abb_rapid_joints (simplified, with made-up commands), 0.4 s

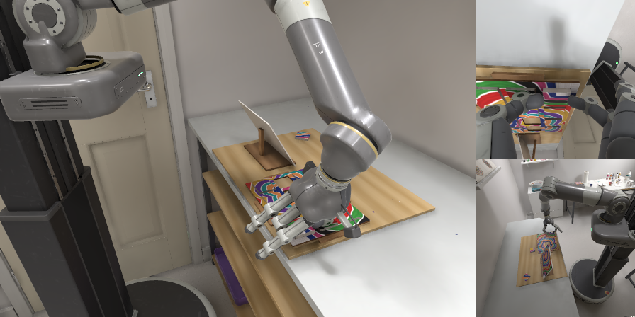R joints -9 73 -42 91 -95 -78 -65, 538 -122 889, -21 32 -93, -90 -42 5, 40, tips 0 -32 157, 30 112 167, 0 31 161, -30 112 167. Torso joints 944. Base. Camera 444 -673 1369, -6 87 -48, 100 5 -4
MoveAbsJ [-8.7,72.7,-41.6,91.0,-95.0,-78.1,-64.9], v10, fine, tool0;
g_MoveTo 39.6;
Set_thumb [0.0,-31.8,157.4];
Set_index [30.3,111.6,167.2];
Set_middle [0.0,31.1,160.5];
Set_ring [-30.3,111.9,166.7];
Set_torso [944.0];
Set_base [0.0,0.0,0.0];

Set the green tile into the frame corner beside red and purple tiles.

MoveAbsJ [-8.7,72.9,-41.6,90.8,-95.1,-78.2,-64.6], v10, fine, tool0;
g_MoveTo 46.0;
Set_thumb [0.0,-36.5,158.4];
Set_index [30.3,111.1,167.6];
Set_middle [0.0,33.0,160.4];
Set_ring [-30.3,111.8,166.9];
Set_base [-0.1,0.0,0.0];
